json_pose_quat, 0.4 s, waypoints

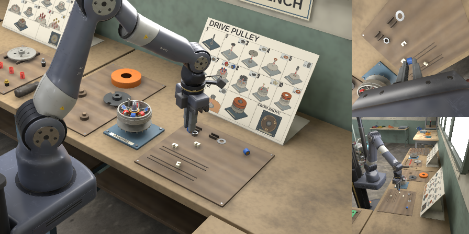R 437 -207 98, 0 0 -100, -36 -93 0, 13. Base. Camera -681 -969 1000, 68 49 -54, 61 -79 5
{"arm": {"position": [0.437, -0.207, 0.098], "rotation": [0.001, -0.984, 0.181, 0.002], "gripper": 0.013}, "base": [0.000, 0.000, 0.000]}

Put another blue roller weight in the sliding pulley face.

{"arm": {"position": [0.436, -0.102, 0.137], "rotation": [-0.003, -0.978, 0.210, 0.003], "gripper": 0.008}}
